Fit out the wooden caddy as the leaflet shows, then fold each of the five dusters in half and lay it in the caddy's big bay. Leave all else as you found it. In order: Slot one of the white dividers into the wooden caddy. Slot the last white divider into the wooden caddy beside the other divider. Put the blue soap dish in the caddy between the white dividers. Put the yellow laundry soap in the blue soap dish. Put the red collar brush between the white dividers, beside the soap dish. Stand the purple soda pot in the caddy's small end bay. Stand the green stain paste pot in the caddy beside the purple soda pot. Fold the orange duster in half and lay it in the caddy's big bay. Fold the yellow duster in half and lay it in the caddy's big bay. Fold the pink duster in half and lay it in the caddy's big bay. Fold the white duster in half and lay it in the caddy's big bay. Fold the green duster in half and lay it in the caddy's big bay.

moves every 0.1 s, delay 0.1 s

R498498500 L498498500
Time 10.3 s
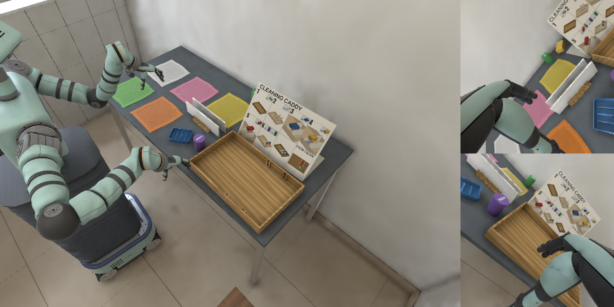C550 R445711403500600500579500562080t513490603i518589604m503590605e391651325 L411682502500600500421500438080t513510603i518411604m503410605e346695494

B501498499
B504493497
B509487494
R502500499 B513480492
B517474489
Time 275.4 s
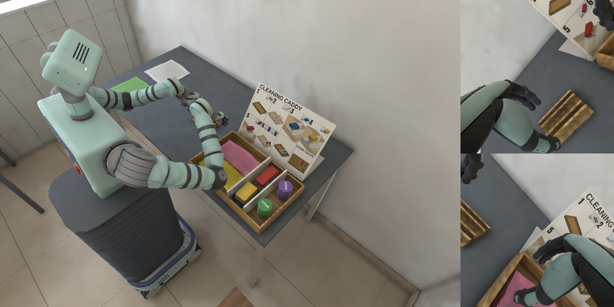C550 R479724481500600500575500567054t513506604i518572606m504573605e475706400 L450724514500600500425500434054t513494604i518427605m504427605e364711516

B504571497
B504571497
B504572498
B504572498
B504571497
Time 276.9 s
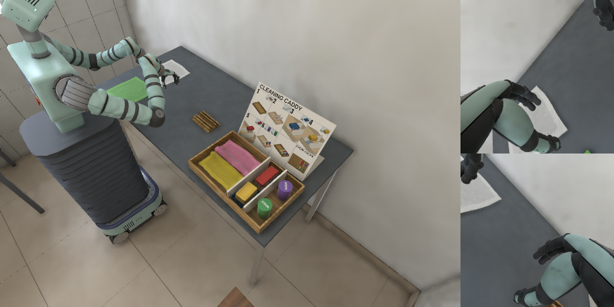C550 R414724560500600499576500564054t513506604i518572606m504573605e409706478 L385724594500600500423500436054t513494604i518427605m504427605e301711596

B502530499
B501524499
B501518499
B501511500
B500505500
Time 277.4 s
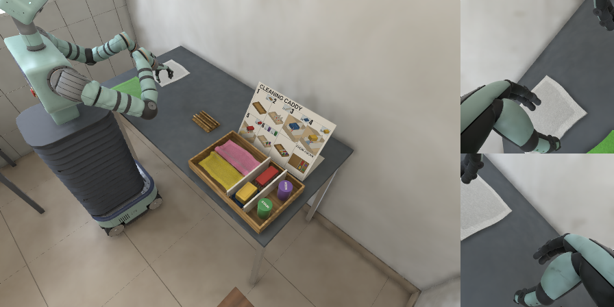C550 R406724571500600499577500564054t513506604i518572606m504573605e401706487 L378724605500600500423500436054t513494604i518427605m504427605e294711606

hold
B500501500
B500502500
B500503500
B500503500
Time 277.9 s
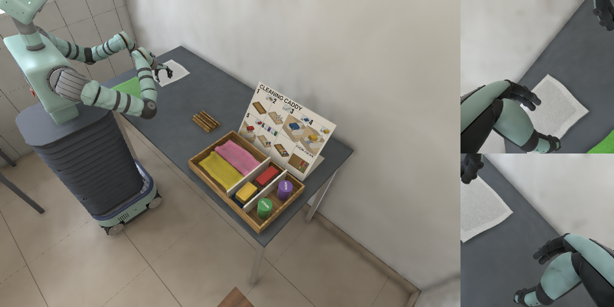C550 R405724571500600500577500564054t513506604i518572606m504573605e400706488 L377724605500600500423500436054t513494604i518427605m504427605e293711607

B501504500
B501506499
B500506499
B500507500
B500508500
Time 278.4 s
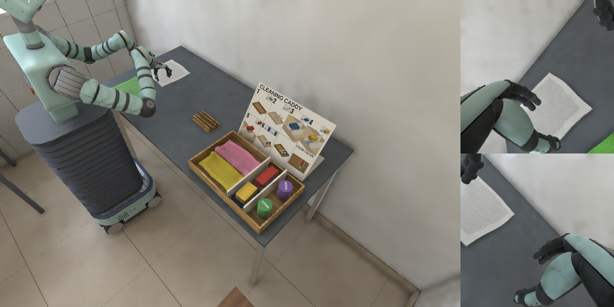C550 R404724573500600500577500564054t513506604i518572606m504573605e398706490 L376724607500600500423500437054t513494604i518427605m504427605e291711609

B500508500
B501508500
B501509499
B500510499
B500510500
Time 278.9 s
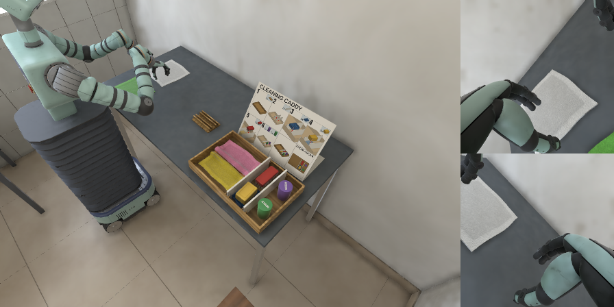C550 R401724577500600500577500564054t513506604i518572606m504573605e395706494 L373724611500600500423500437054t513494604i518427605m504427605e288711613

B501510500
B501511500
B500511499
B500510499
B501510500
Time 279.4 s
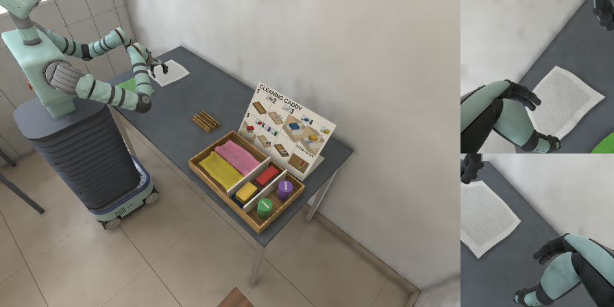C550 R397724581500600499577500564054t513506604i518572606m504573605e392706498 L369724616500600500422500437054t513494604i518427605m504427605e285711618

B501510500
B501510500
B500510500
B500510499
B501509499
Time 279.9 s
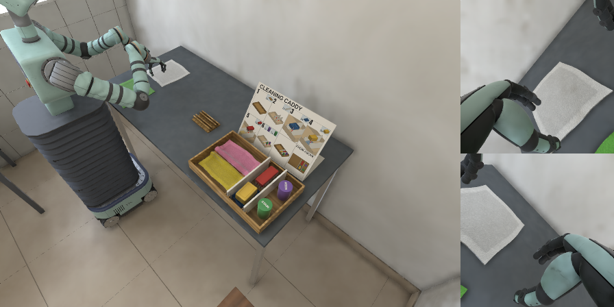C550 R394724586500600499577500564054t513506604i518572606m504573605e388706503 L366724620500600500422500437054t513494604i518427605m504427605e282711622

B501508500
B500508500
R500499499 B500507500
B500506500
B500506499
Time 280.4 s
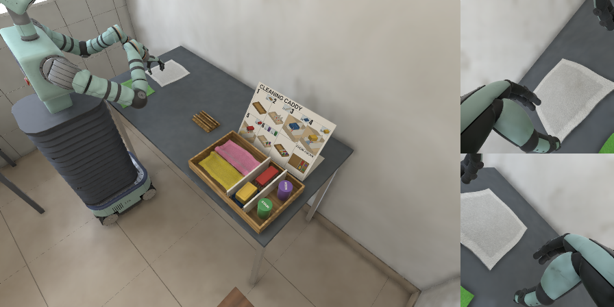C550 R391724589500600500577500564054t513506604i518572606m504573605e386706506 L363724623500600500422500437054t513494604i518427605m504427605e279711626

B500505499
B501504500
B501503500
B500502500
hold
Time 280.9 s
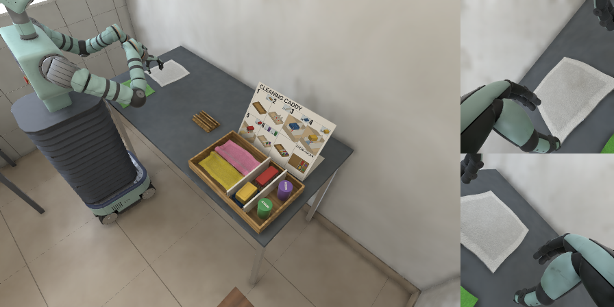C550 R390724591500600499577500564054t513506604i518572606m504573605e385706507 L362724625500600500422500437054t513494604i518427605m504427605e278711627

hold
hold
hold
B500493500
B500488500
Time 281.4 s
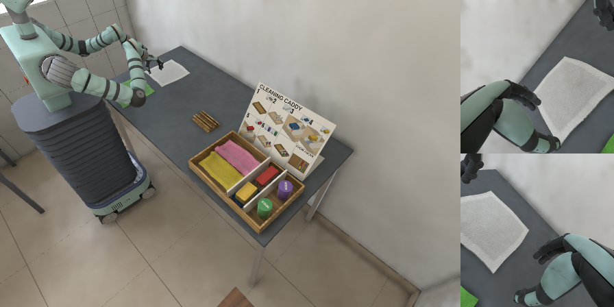C550 R390724591500600499577500564054t513506604i518572606m504573605e385706506 L362724625500600500422500437054t513494604i518427605m504427605e279711626

hold
hold
hold
hold
hold
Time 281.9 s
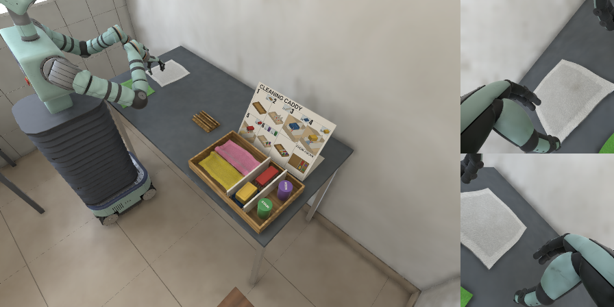C550 R391724589500600499577500564054t513506604i518572606m504573605e386706505 L364724623500600500422500437054t513494604i518427605m504427605e280711625

hold
hold
hold
hold
hold
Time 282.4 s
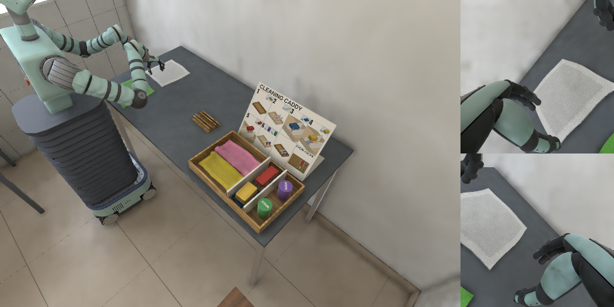C550 R392724588500600500577500564054t513506604i518572606m504573605e386706505 L364724623500600500422500437054t513494604i518427605m504427605e280711625

hold
hold
hold
hold
hold
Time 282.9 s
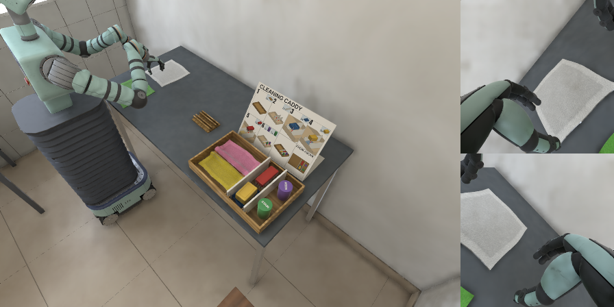C550 R392724589500600500577500564054t513506604i518572606m504573605e386706505 L364724623500600500422500437054t513494604i518427605m504427605e280711625

R501501503 L500501503
R503503506 L502503506
R504505510 L504505510
R506508514500499500500 L506508513500499500500
R508511519 L508512517
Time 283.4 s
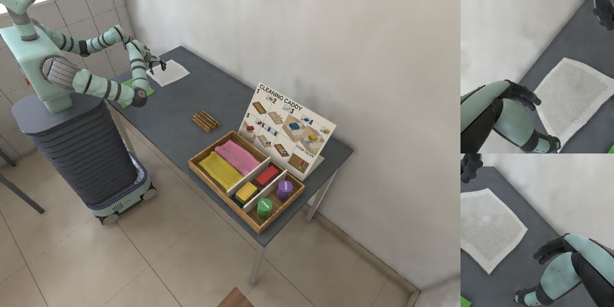C550 R394727593500600499577501564054t513506604i518572606m504573605e386706508 L366727627500600500423500437054t513494604i518427605m504427605e280710626

R510514522 L509514521
R512516526501499500500 L511516525500499499500
R514518529 L512518528500498499500
R515519531501499499500 L513519530
R515520531501498499500 L513520530501499499500
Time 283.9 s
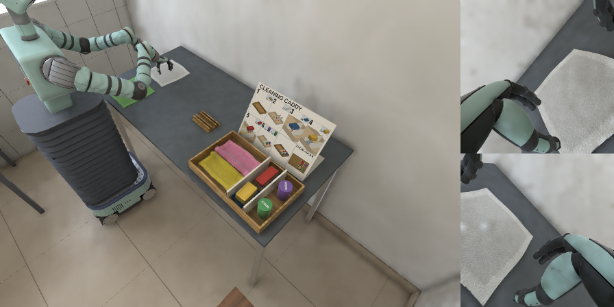C550 R402737609500600499576501565054t513506604i518572606m504573605e384702519 L373738642499600499424499435054t513494604i518427605m504427605e282707629

R514520527 L512520527501499499500
R512520523 L511520522
R509520516 L508520515500499499500
R506520509 L505520509
R504517504 L504517504
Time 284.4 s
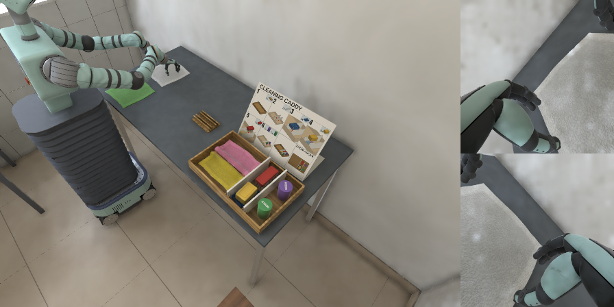C550 R408750620500600499575501566054t513506604i518572606m504573605e379697531 L379750653500600499425499434054t513494604i518427605m504427605e287704628

R502514502 L502513502501500500500
R501510500501500500500 L500510500
R499506499 L500507499
R499505499 L500505499
R499505499 L499505499
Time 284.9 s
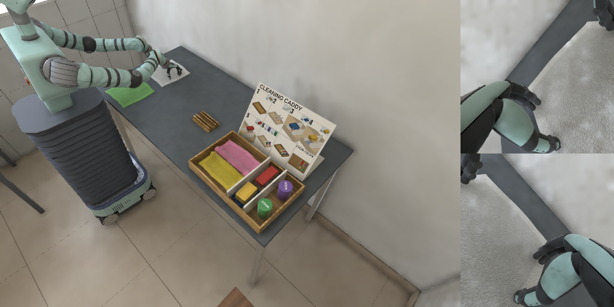C550 R409756621500600500575500566054t513506604i518572606m504573605e376698534 L380756654500600500425500434054t513494604i518427605m504427605e289705626

R499504498 L499504499
R499504498 L499503499
L499501499
L499500499
hold
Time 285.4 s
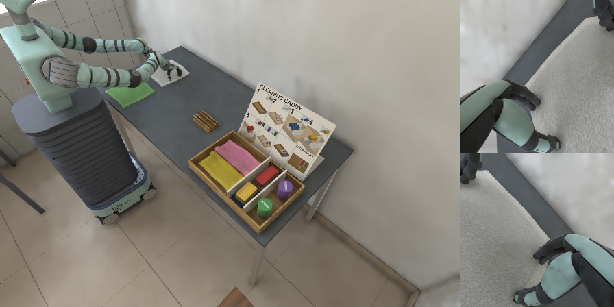C550 R409758621500600500575500566054t513506604i518572606m504573605e375698534 L380758654500600500425500434054t513494604i518427605m504427605e289705625

Ri500500499
Rt500503500i500499500m500497500 Lt500497500i500503500m500503500
Rt500505500i500496500m500495500 Lt500495500i500505500m500505500
Ri500495500
Rt500505500m500495500 Lt500495500i500505500m500505500
Rt500505500i500495500m500495500 Lt500495500i500505500m500505500
Ri500495500m500495500 Li500505500m500505500
Rt500505500i500495500m500495500 Lt500495500i500505500m500505500
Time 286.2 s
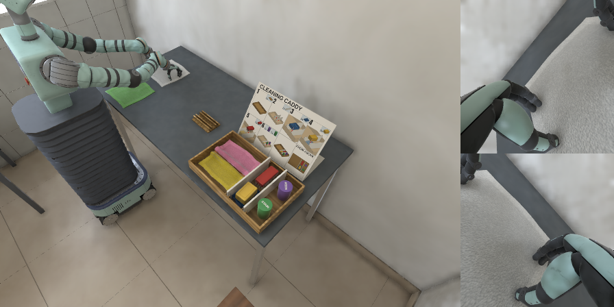C550 R409758621500600500575500566046t513510605i518568605m504570605e375698534 L380758654500600500425500434046t513490605i518432605m504432605e289705625

Ri500495500m500495500 Li500505500m500505500
Rt500504500i500495500m500495500 Lt500496500i500505500m500505500
Rt500504500i500495500m500494500 Lt500496500i500505500m500505500
Rt500505500i500494500 Lt500495500i500505500m500505500
Ri500494500m500494500 Li500506500m500505500
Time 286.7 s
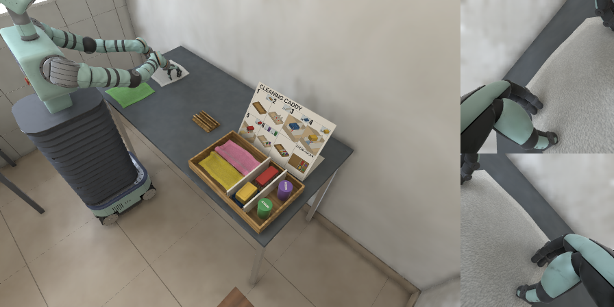C550 R409758621500600500575500566039t513512605i518562606m504566606e375698534 L380758654500600500425500434038t513488605i518437606m504437605e289705625

Rt500505500i500494500m500494500 Lt500495500i500506500m500505500
Rt500505500i500493500m500494500 Lt500495500i500506500m500506500
Ri500493499m500494499 Lt500495500i500507500m500506500
Rt500506499i500492499m500493499 Lt500494499i500508499m500506499
Ri500492499m500493499 Lt500493499i500508499m500506499
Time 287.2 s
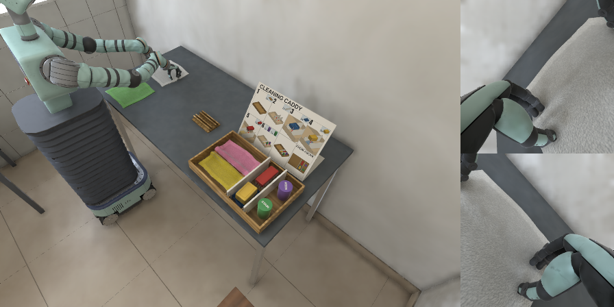C550 R409758621500600500575500566029t513516605i518556606m504560606e375698534 L380758654500600500425500434028t513484605i518443606m504442606e289705625

Rt500506500 Li500508499m500506499
Ri500494500m500495500 Lt500495500i500507500m500505500
Rt499505500i500493499m500495500 Lt500496500i500506500m500505500
Rt499507499i500498499m500495500 Lt500495500i500507499m500505500
Rt499508499m500495500 Lt500495500i500508499m500505500
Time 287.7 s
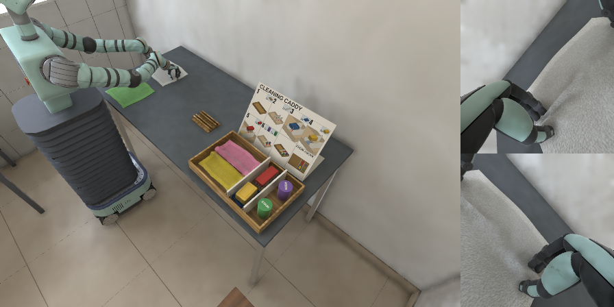C550 R409758621500600500575500566019t513520605i518550606m504552605e375698534 L380758654500600500425500434015t513478605i518451606m504450605e289705625

Rm500495500 Lt500494500i500507499m500505500
Rt500506500m500494500 Lt500493500i499502499m500505500
Rt500501500m500494499 Lt500492500m500506500
Rt500503499m500497499 Lt500496499m500506499
Rt501514496i499493498m500494497 Li500502499
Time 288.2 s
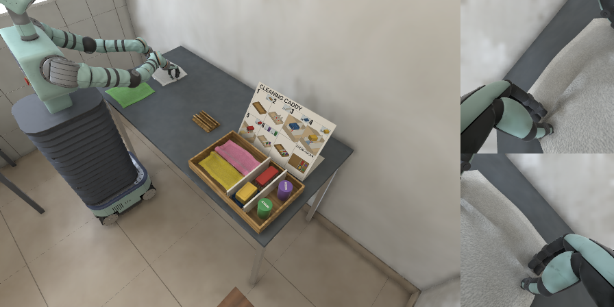C550 R409758621500600500575500566013t513523605i518550605m504548606e375698534 L380758654500600500425500434008t513475606i518453606m504455607e289705625

Rt502525491i499486495m500491495 Lt501484495i500510497m500506497
Rt503531486i499482492m500489494 Lt502473490i499517493m500509495
Rt503527488 Lt504466485i498521490m501511493
Lt504468485
hold
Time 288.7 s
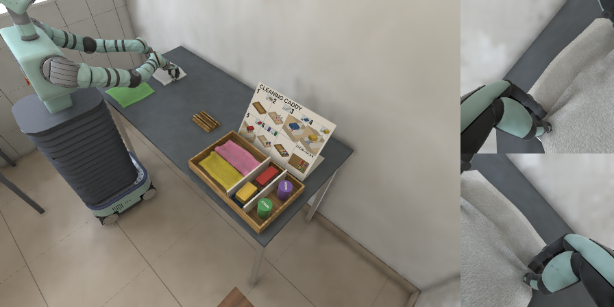C550 R409758621500600500575500566002t514531603i517547604m503544604e375698534 L380758654500600500425500434003t512471605i517456605m504456606e289705625

Rt502525488i500483492m501492496
hold
hold
Rt503525488
R500498498m500492496 L499498499
R500495498 L499495499
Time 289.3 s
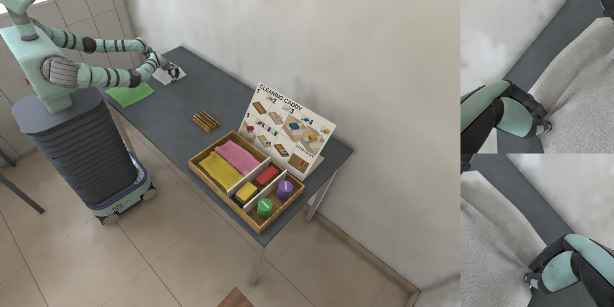C550 R409758621500600500575500566001t514531603i516547604m504543604e375698534 L380758654500600500425500434003t513471605i518455605m505455606e289705625

R500492498 L499492500m499512493
R500488498t503526488i501482492 L499488500
R500486498 L498486499
R500486498m500491496 L498486499
R499484498t502526487i500481491e506494499 L499484499e500494505
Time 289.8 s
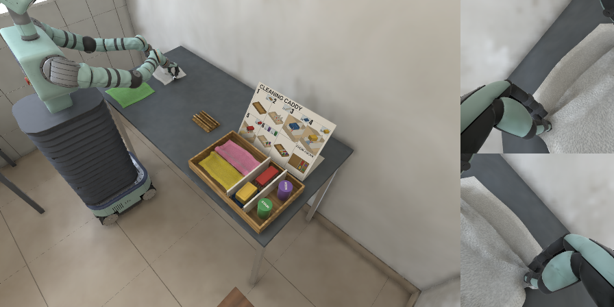C550 R409753621500600500575500566001t514531604i516547605m504543604e377698532 L380753654500600500425500434003t513471605i518456605m505455606e288705627

R499482498t502527487 L499482499e500493506
R500480498m500491495 L499479499
R499476498 L499476499
R499474498 L498474498
R499473498m499491495 L498473498
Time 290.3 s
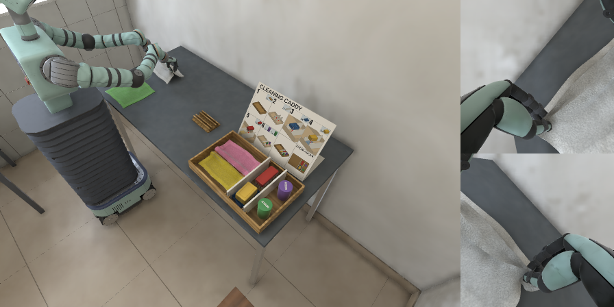C550 R409743621500600500575500566001t515531604i518547605m505543605e381695531 L379743654500600500425500434003t513471605i518456605m505455606e287702630

R499474498 L498474499
R499477498 L499477499
R499481498 L499480498
R499483498 L499483498
R499486498t502527486i499480491 L499487499
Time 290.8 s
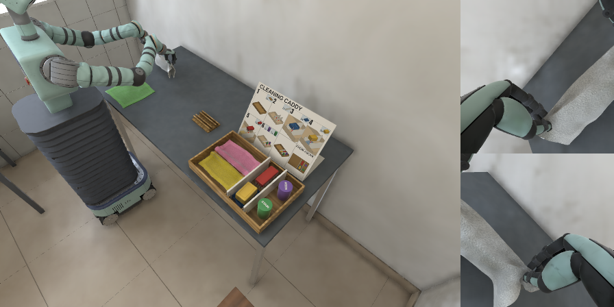C550 R408731620500600500575500566001t515531604i518547605m504542604e383692530 L379731653500600500425500434003t513471605i518456605m505455606e288699632

R499490498 L499490499
R499493499 L499493499
Rt502528486m500491495
hold
hold
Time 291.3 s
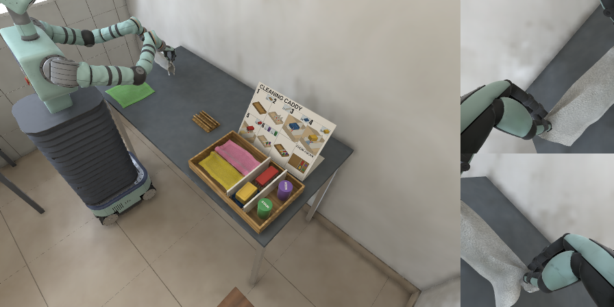C550 R408727621500600500575500566001t514531604i516547605m504542604e383691531 L379727653500600500425500434003t513471605i518456605m505455606e288698632

Ri500480490
hold
hold
hold
hold
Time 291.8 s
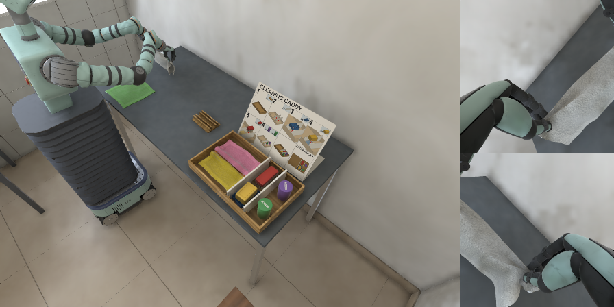C550 R408727620500600500575500566001t515531604i517546605m505542604e383691531 L379727653500600500425500434003t513471605i518456605m505455606e288698632

hold
hold
hold
hold
hold
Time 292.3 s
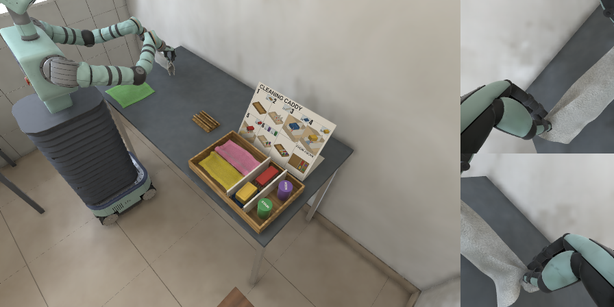C550 R408727620500600500575500566001t515531604i517546605m505542604e383691531 L379728653500600500425500434003t513471605i518456605m505455606e288698632

hold
hold
hold
hold
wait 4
R498497495 L497497497
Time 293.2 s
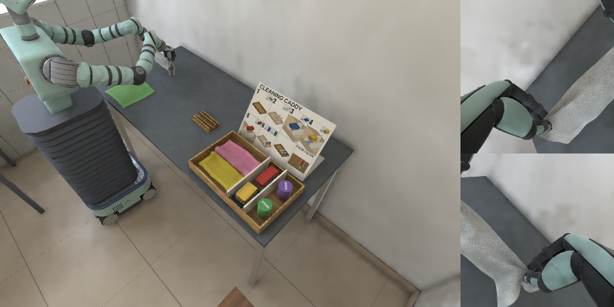C550 R408727620500600500575500566001t515531604i517546605m505542604e383691531 L379728653500600500425500434003t513471605i518456605m505455606e288698632

R497496492 L496496494
R495495490 L495495491
R494494488 L494494489
R493493485e506503489 L493492486
R492492483 L491491484
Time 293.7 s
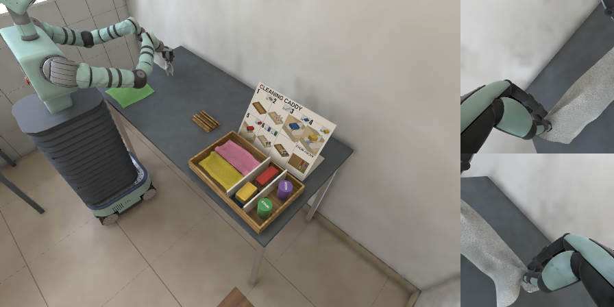C550 R405725615500600500575500566001t515531604i517546605m505542604e386694525 L376725648500600500425500434003t513471605i518456605m505455606e287700632

R491491480 L490491481500501500500
R489490478500501500500 L489490479
R487490475 L488489477e496504499
R487489475 L487489476
R488489476499501501500 L488489476500501500500
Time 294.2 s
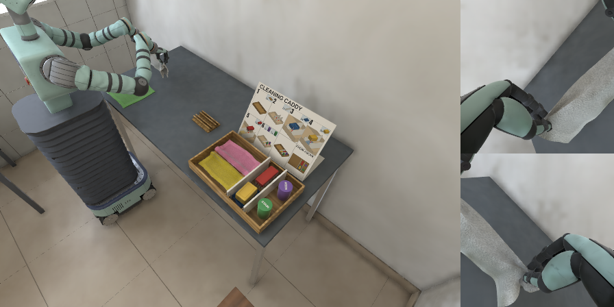C550 R399721603501600501576499566001t515531604i517546605m505542604e388699516 L371721637500600500425500434003t513471605i518456605m505455606e283704631

R489490477 L489490478
R490491480499501500500 L490491481
R491493483 L492492484
R493494486 L493493487
R494494488 L494494489500501501500
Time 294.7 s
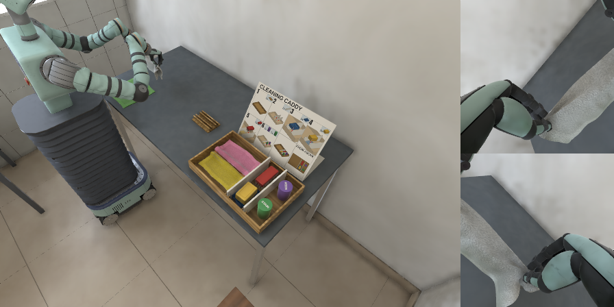C550 R394717593500600500576500565001t515531604i517546605m505542604e388702510 L366717627501600500424501435003t513471605i518456605m505455606e283706628

R495495491 L495495491
R496496494 L496497494
hold
L498498499
hold
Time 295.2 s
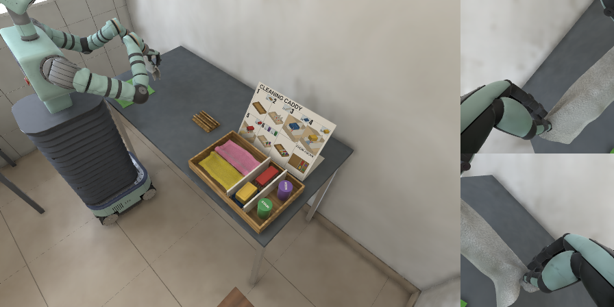C550 R393716591500600500576500565001t515531604i517546605m505542604e388702509 L364716624500600500423500436003t513471605i518456605m505455606e283707628

hold
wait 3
B499497500
B498492500
L500498498500500500500 B497487501
B497482501
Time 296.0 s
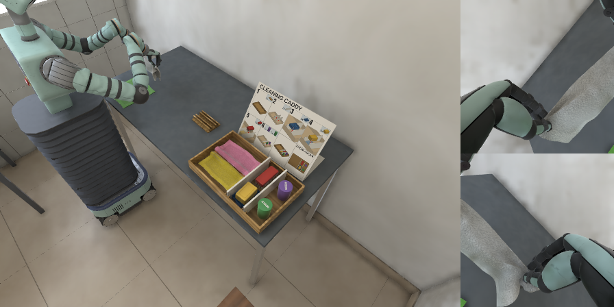C550 R394716589500600500576500565001t515531604i517546605m505542604e390702506 L365716622500600500423500436003t513471605i518456605m505455606e285707625

B496476501
R501499497 B494471501
B493467501
B492463501
L499498498 B491458502
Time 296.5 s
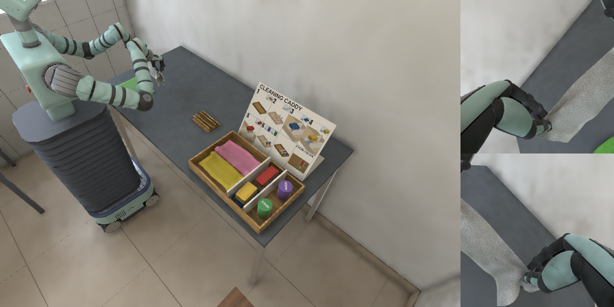C550 R402716574500600500576500565001t515531604i517546605m505542604e398702492 L374716607500600500424500435003t513471605i518456605m505455606e293707610

B490453502
B490450502
B489446502
B488443502
B487440502
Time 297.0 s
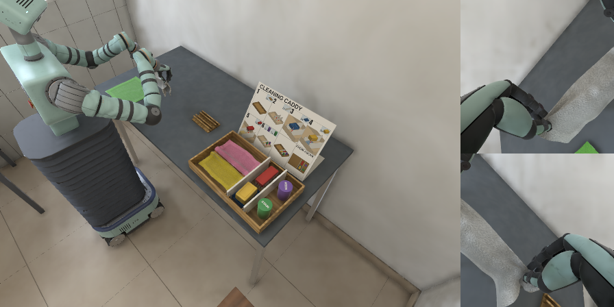C550 R416716549500600500576500566001t515531604i517546605m505542604e413702467 L387716582500600500424500435003t513471605i518456605m505455606e306707584

B487437503
B487435503
B486433503
B486432503
B486430503
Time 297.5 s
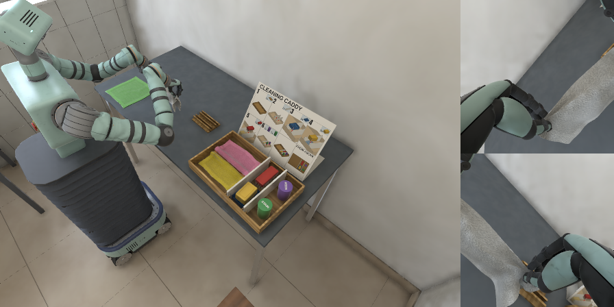C550 R434716518500600500575500566001t515531604i517546605m505542604e431702436 L405716551500600500425500434003t513471605i518456605m505455606e324707551

B485430502
B485429502
B485429503
B486430503
B486430503
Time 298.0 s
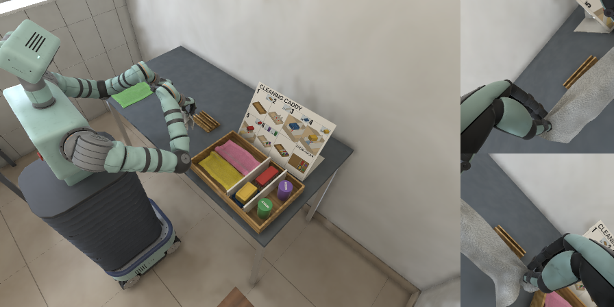C550 R453716484500600500574500567001t515531604i517546605m505542604e452702402 L424716516500600500426500433003t513471605i518456605m505455606e343707517

B486431503
B486433503
R499498499 B486435502
B487438502
B488440503
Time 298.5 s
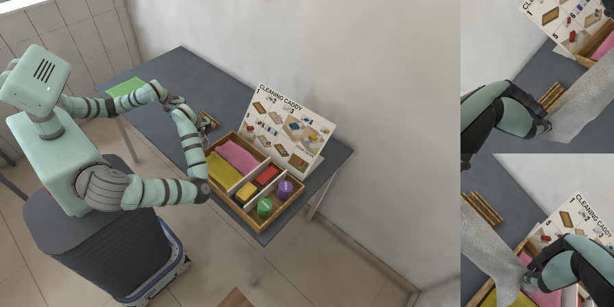C550 R472716452500600500573500568001t515531604i517546605m505542604e472702370 L443716484500600500426500432003t513471605i518456605m505455606e361707484

B488443503
B489446502
B490449502
B490454502
B491458501
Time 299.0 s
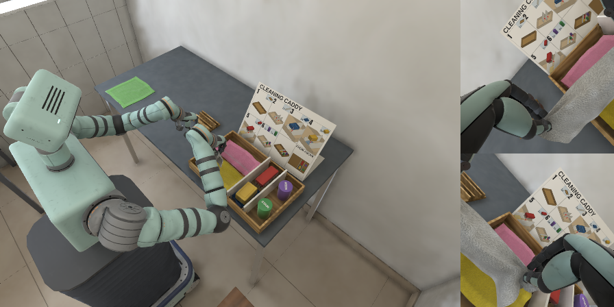C550 R488716428500600500573500569001t515531604i517546605m505542604e487702346 L458716460500600500427500432003t513471605i518456605m505455606e376707459

B492462501
B493467502
B494471501
B495476501
B496482501
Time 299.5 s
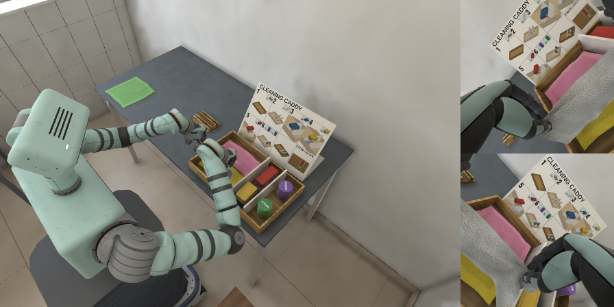C550 R497716413500600500572500569001t515531604i517546605m505542604e497702331 L467716444500600500427500431003t513471605i518456605m505455606e385707443

B497487500
B498491500
hold
hold
hold
